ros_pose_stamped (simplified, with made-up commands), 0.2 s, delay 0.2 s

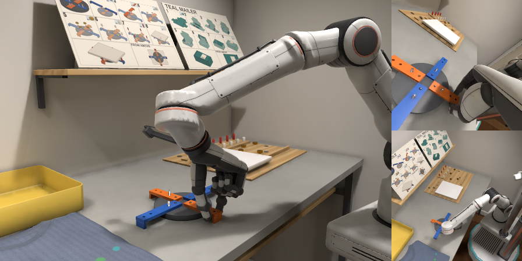R 319 452 28, 0 -2 -100, 20 -98 2, 13, tips 21 42 176, 22 89 178, 10 64 89, -14 60 79, -31 60 72. Base. Camera -263 913 358, 81 -56 -18, -57 -82 0
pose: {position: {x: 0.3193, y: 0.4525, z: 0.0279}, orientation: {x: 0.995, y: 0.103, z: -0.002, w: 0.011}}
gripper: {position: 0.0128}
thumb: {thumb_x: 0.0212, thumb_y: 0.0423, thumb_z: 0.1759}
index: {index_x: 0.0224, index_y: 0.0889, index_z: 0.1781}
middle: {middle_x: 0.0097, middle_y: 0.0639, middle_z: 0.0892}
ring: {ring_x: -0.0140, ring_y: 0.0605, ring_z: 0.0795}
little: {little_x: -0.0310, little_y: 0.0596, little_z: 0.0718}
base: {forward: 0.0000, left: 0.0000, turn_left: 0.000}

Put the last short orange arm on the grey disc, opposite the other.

pose: {position: {x: 0.3197, y: 0.4524, z: 0.0268}, orientation: {x: 0.995, y: 0.104, z: -0.002, w: 0.011}}
gripper: {position: 0.0245}
thumb: {thumb_x: 0.0206, thumb_y: 0.0327, thumb_z: 0.1760}
index: {index_x: 0.0207, index_y: 0.0996, index_z: 0.1772}
middle: {middle_x: 0.0097, middle_y: 0.0639, middle_z: 0.0929}
ring: {ring_x: -0.0140, ring_y: 0.0605, ring_z: 0.0835}
little: {little_x: -0.0301, little_y: 0.0576, little_z: 0.0768}
base: {forward: -0.0001, left: 0.0001, turn_left: 0.000}
